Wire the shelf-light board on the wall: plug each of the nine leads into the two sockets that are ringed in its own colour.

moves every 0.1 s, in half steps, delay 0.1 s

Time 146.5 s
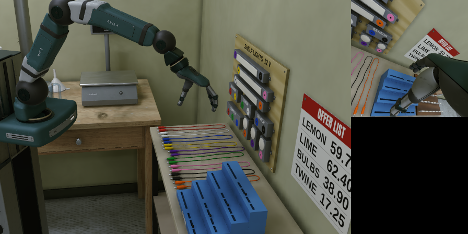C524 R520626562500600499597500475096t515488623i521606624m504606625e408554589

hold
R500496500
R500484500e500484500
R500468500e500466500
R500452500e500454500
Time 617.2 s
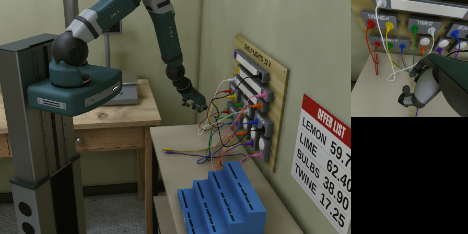C524 R518668645483588545597523492016t517525607i517568608m507543574e475535604

R442554483475442477500
R442552483475444477500
R443552486476444475500
R443554486476444475500
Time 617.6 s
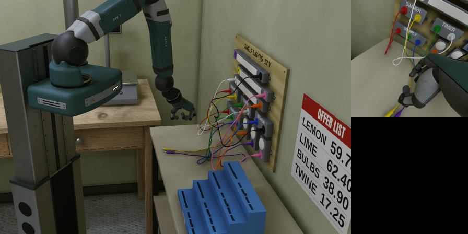C524 R507680640485597521595508529016t517525607i517568608m507543574e476541609

R446564485477446476500
R453572488479452478500
R469578492486468486500
R484578498494486493500
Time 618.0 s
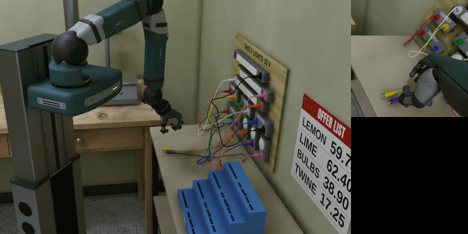C524 R497693636497600502579501561016t517525607i517568608m507543574e478555615

R494562500499496497500
R498542499
R500520500500500500500
hold
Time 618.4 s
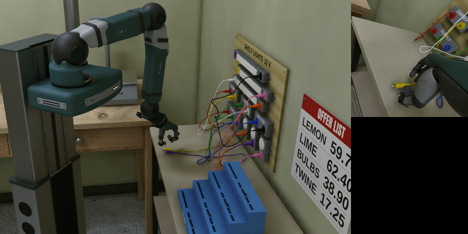C524 R496705636499600501577500564016t517525607i517568608m507543574e480565617

hold
hold
R499520502
R499540504
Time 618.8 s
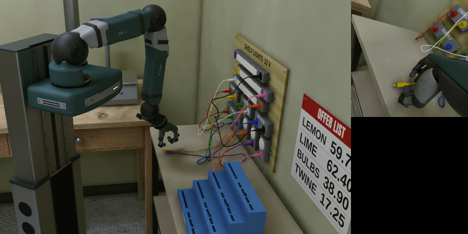C524 R496707636499600501577500564016t517525607i517568608m507543574e480566617

R497540501
R500524500
R500510500
hold
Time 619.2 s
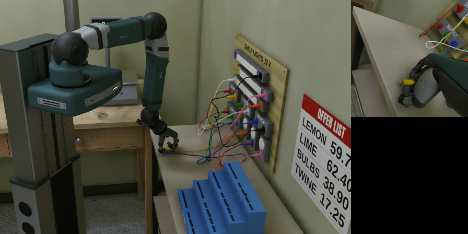C524 R496713636499600501577500564016t517525607i517568608m507543574e481572618

R500500500
hold
Rt500505500i500495500
hold
Ri501495500
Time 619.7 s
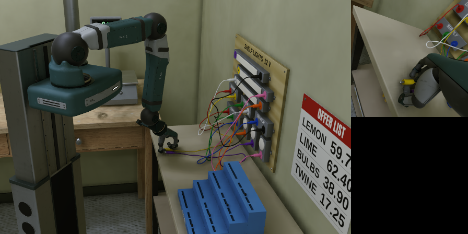C524 R496713636499600501577500564013t517527607i517566608m507543574e481572618

Ri501494500
Rt500501500i501495500
Rt500502500i500495500
Rt500503500i500494500
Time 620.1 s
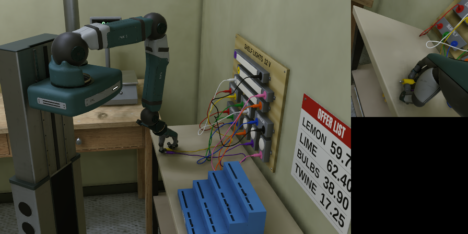C524 R496713637499600501577500564006t517530607i518560608m507543574e481572618

Rt500502499i500499499
Rt501502498i501497497m500500499
Rt501506496i501494495m500500497
Rt501508496i502491495
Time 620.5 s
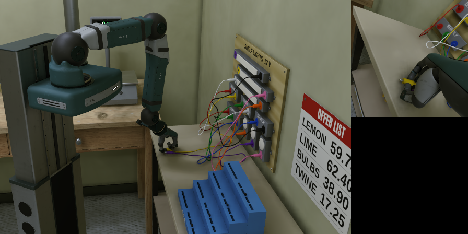C524 R496713637499600501577500564003t518532606i519558607m507543574e481572618

Rm500500497
Rt500508497i501491497m500500497
Rt500508497i501491496m500500497
Rt500509497m500500497
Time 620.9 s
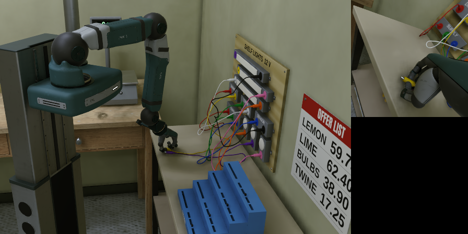C524 R496713637499600501577500564000t518534605i519556607m507544570e481572618

Rt500509496i502490495m500500497
hold
R500494500502504501500i502491495m500500497
R500478504507508503500
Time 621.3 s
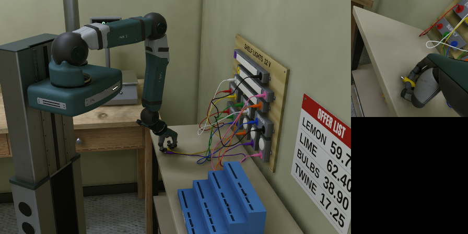C524 R496712637499600501577500564000t518535606i519555608m507544567e481571618

R500472511516518504500t500508496m500500497
R498482521527530509500m500501498
R496496526535540514500
R496502531541542516500m500501499
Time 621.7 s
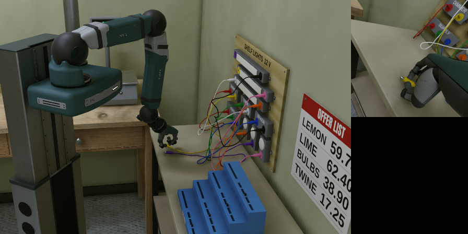C524 R495708640495599515587497550000t518535606i519556608m507544564e480571619

R494504530543542517500
R495504528543540517500
R497506525539534516500
R498512521530524512500
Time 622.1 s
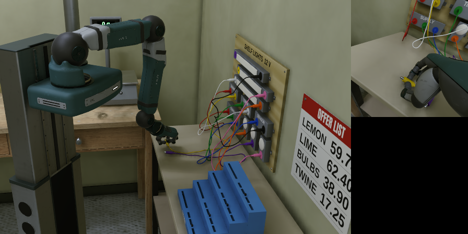C524 R494709647492589545598498522001t518535606i519556608m507545563e478578621

R498518514527520507500
R500520511531518504500
R501516507529518503500
R501510503523514501500
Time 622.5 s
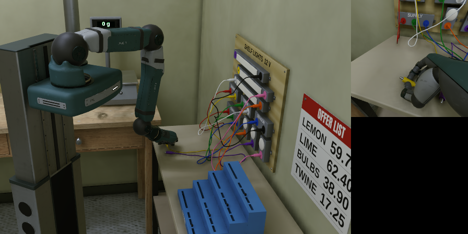C524 R494712651496577564600500507001t518534606i519555608m507545563e477587622

R501506498515508500500
hold
hold
hold
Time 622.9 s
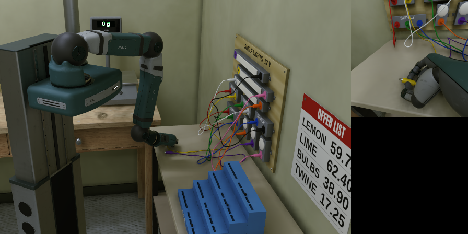C524 R495712652499571571600500502001t518534606i519555608m507545563e477590622

hold
Rt501514492i502486491m500500501
Rt502521487i504480485
Rt503523485i505478483
Rt503524484
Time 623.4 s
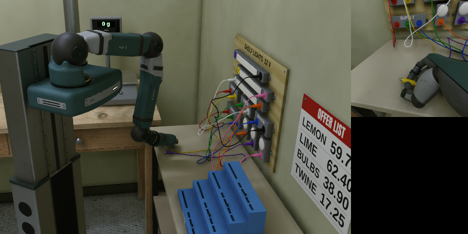C524 R495712652499571571600500502001t518535606i519555608m507545564e477590622

Rm500500499
Ri506477482
R500498500
R500476500
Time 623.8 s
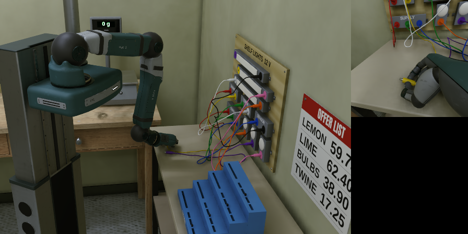C524 R495712652499571571600500502000t518535606i519555608m507545563e477590622

R504450501501502503500
R516426504503508508500
R529412507509516516500
R548404515514526529500
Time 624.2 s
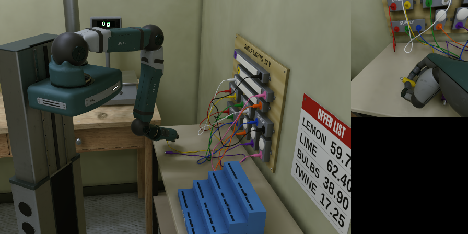C524 R497701652499569572600504498000t518535606i519555608m507545563e478576621

R563402521519536538500
R570402524520540542500
R570404524520542542500
R571402522518542540500
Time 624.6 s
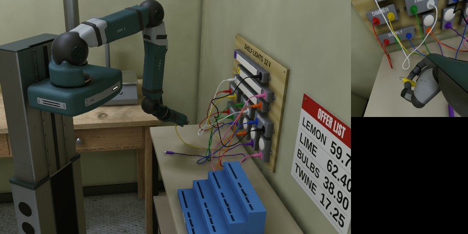C524 R510680657501559580592532476000t518535606i519555608m507545563e477552616

R573402523518544540500
R575400524517544539500
R573400523517546537500
R571400522516546536500
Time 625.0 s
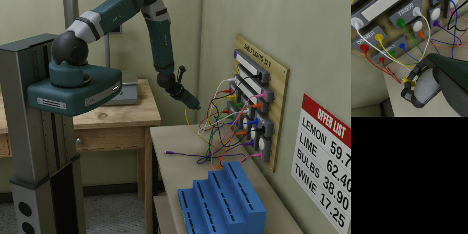C524 R525660663512550586568559456000t518535606i519555608m507545563e471535608

R570402524514546536500
R572402525514548536500
R575406524513548533500
R575422522510542528500
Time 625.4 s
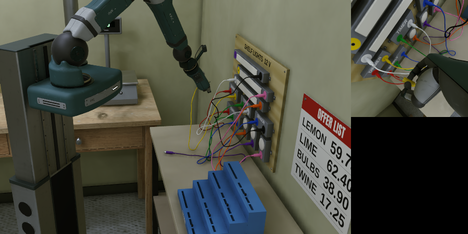C524 R540639668529546584533577446000t518535606i519555608m507545563e467526604

R576442520507534520500
R573472517504522512500
R568498512502514505500
R553510506
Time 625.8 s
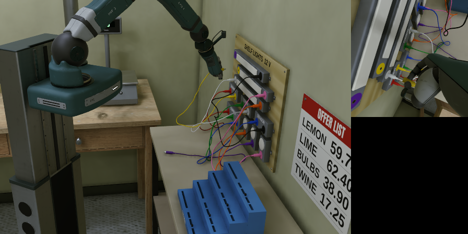C524 R556629672540547578511583445000t518535606i519555608m507545563e472532605

R537508504
R517502500
R504500500500500500500
hold
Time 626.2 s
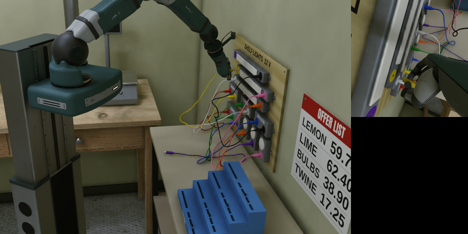C524 R562631673542547578510583445000t518535606i519555608m507545563e474535605

hold
hold
hold
hold
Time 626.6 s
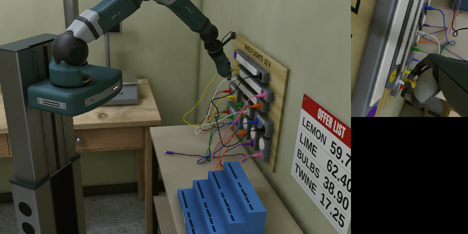C524 R562631673542547578510583445000t518535606i519555608m507545563e474535605

hold
hold
hold
R510502502496496500500
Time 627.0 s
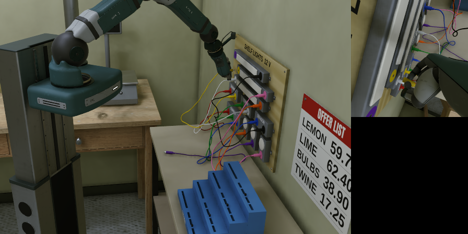C524 R562631673542547578510583445000t518535606i519555608m507545563e474535605

R520502504494492500500
R523502503494494500500
R516500502
R511500500
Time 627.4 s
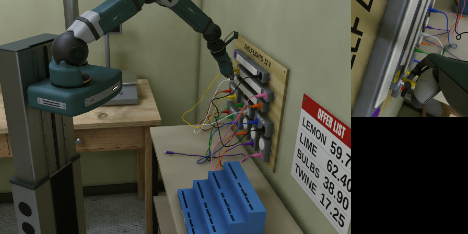C524 R566631673538550578512581442000t518535606i519555608m507545563e477539606

R508498501
R508500501
R509500499
R508498497500502500500
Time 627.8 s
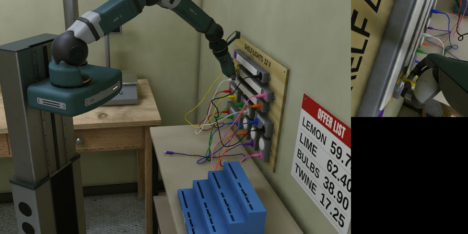C524 R567631674539550577512581442000t518535606i519555608m507545563e477540606

R508496497
R508494497
R509494495
R508496497
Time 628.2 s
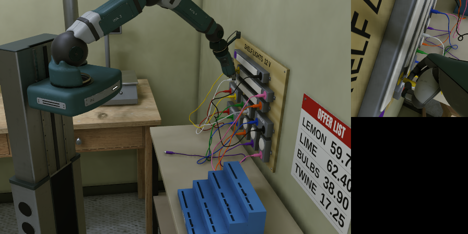C524 R567631673539550577511581442000t517535606i519555608m507545563e477540606

R506498500
hold
hold
hold
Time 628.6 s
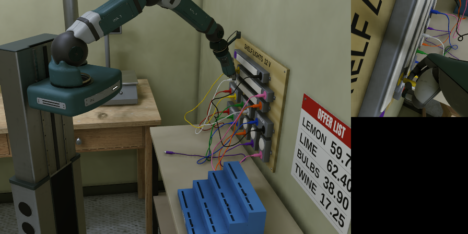C524 R567631673539550577511581442000t517535606i519555608m507545563e477540606

hold
Rt504523485i506477480
hold
hold
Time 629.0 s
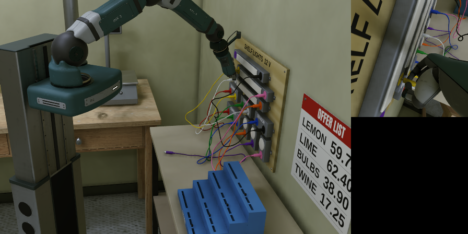C524 R567631673539550577511581442000t516535606i519555608m507545563e477540606

hold
R507494499
R509494499
R513494501
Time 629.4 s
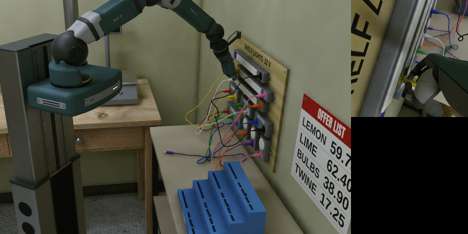C524 R568631673539550577511581442000t516535606i519555609m507545563e478540606

R514494502
R516494502
R518494503
R518494503
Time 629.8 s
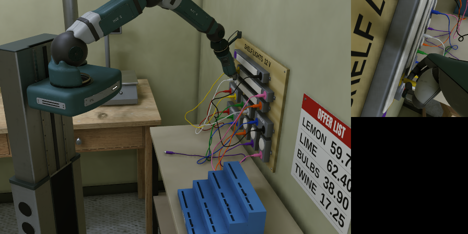C524 R568631674539551577511580442000t515535606i519555609m507545563e478541606

R520494504
R522492505503502499500t507523484i506477482
hold
R520492504
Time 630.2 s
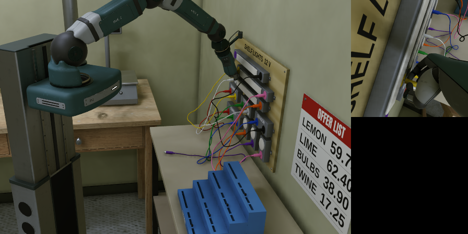C524 R569631674539550577510581442000t513536605i519555609m507545563e479542606

hold
hold
hold
hold
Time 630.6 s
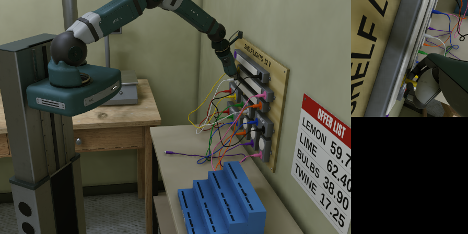C524 R569631674540550577510581442000t513536605i518556609m507545563e479542606

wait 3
R522492505
R525492503
hold
R524492505
